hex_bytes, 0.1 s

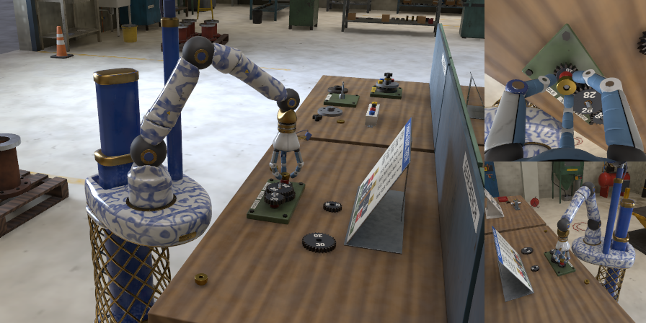R 150 712 1689, 0 100 0, 4 0 -100, 35, tips 0 -25 146, 25 7 146, -19 19 147. Base. Camera 1648, 0 37 93, 100 -1 0

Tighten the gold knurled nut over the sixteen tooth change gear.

8017FE7FB8008007F1B498008008007F48078067FC7EC805800800800
